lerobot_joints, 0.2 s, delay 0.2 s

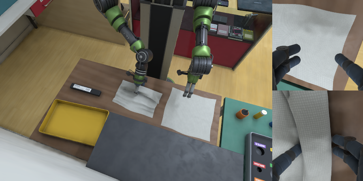R joints -57 -15 84 -43 -56 -97, 284 -25 20, 0 0 -100, -100 10 0, 51, tips 0 -34 146, 12 34 147, -12 34 147. L joints 7 -27 108 -4 -106 -8, 269 247 102, 27 0 -96, -96 1 -27, 60, tips 0 39 146, 12 -38 147, -12 -38 147. Torso joints 833. Base. Camera 763 120 902, -45 -16 -88, -29 96 -2
{"right_j1.pos": -56.8, "right_j2.pos": -15.3, "right_j3.pos": 83.8, "right_j4.pos": -43.4, "right_j5.pos": -56.0, "right_j6.pos": -96.5, "right_grip.pos": 40, "right_thumb_x.pos": 0.0, "right_thumb_y.pos": -34.3, "right_thumb_z.pos": 145.8, "right_index_x.pos": 11.5, "right_index_y.pos": 33.8, "right_index_z.pos": 146.9, "right_middle_x.pos": -11.5, "right_middle_y.pos": 33.6, "right_middle_z.pos": 146.7, "left_j1.pos": 7.5, "left_j2.pos": -26.8, "left_j3.pos": 108.3, "left_j4.pos": -3.5, "left_j5.pos": -105.5, "left_j6.pos": -8.2, "left_grip.pos": 47, "left_thumb_x.pos": 0.0, "left_thumb_y.pos": 39.3, "left_thumb_z.pos": 145.5, "left_index_x.pos": 11.5, "left_index_y.pos": -37.7, "left_index_z.pos": 146.5, "left_middle_x.pos": -11.5, "left_middle_y.pos": -37.6, "left_middle_z.pos": 146.7, "t1.pos": 833.4, "forward.pos": 0.0, "left.pos": 0.0, "turn_left.pos": 0.0}

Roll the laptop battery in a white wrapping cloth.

{"right_j1.pos": -56.8, "right_j2.pos": -15.3, "right_j3.pos": 83.9, "right_j4.pos": -43.4, "right_j5.pos": -56.0, "right_j6.pos": -96.5, "right_grip.pos": 17, "right_thumb_x.pos": 0.0, "right_thumb_y.pos": -18.3, "right_thumb_z.pos": 143.0, "right_index_x.pos": 11.5, "right_index_y.pos": 19.6, "right_index_z.pos": 145.1, "right_middle_x.pos": -11.5, "right_middle_y.pos": 20.0, "right_middle_z.pos": 144.7, "left_j1.pos": 7.4, "left_j2.pos": -26.8, "left_j3.pos": 108.3, "left_j4.pos": -3.5, "left_j5.pos": -105.5, "left_j6.pos": -8.2, "left_grip.pos": 48, "left_thumb_x.pos": 0.0, "left_thumb_y.pos": 39.4, "left_thumb_z.pos": 145.5, "left_index_x.pos": 11.5, "left_index_y.pos": -37.2, "left_index_z.pos": 146.2, "left_middle_x.pos": -11.5, "left_middle_y.pos": -37.9, "left_middle_z.pos": 146.6, "t1.pos": 833.4, "forward.pos": 0.0, "left.pos": 0.0, "turn_left.pos": 0.0}
